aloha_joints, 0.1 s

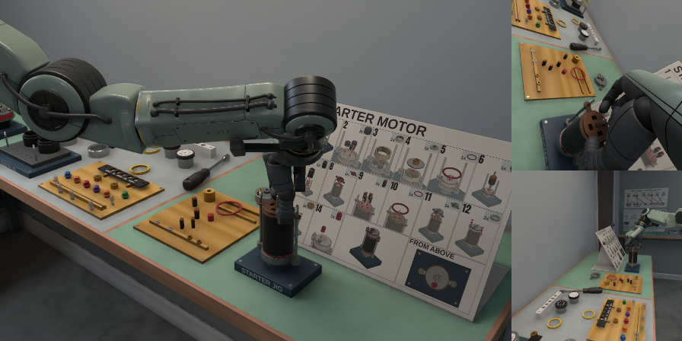R joints 1 50 46 39 -103 -97, 712 111 131, 0 4 -100, -21 98 4, 28, tips 22 24 129, 22 89 130, 8 52 87, -13 48 78. Torso joints 733. Base. Camera 764 -689 580, -10 90 -42, 99 11 -1
[0.020, 0.872, 0.809, 0.683, -1.802, -1.687, 0.24, 0.022, 0.024, 0.129, 0.022, 0.089, 0.130, 0.008, 0.052, 0.087, -0.013, 0.048, 0.078, 0.733, 0.000, 0.000, 0.000]

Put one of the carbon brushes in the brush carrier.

[0.020, 0.872, 0.812, 0.684, -1.803, -1.685, 0.24, 0.021, 0.024, 0.129, 0.022, 0.089, 0.130, 0.008, 0.052, 0.089, -0.013, 0.048, 0.080, 0.733, 0.000, 0.000, -0.001]
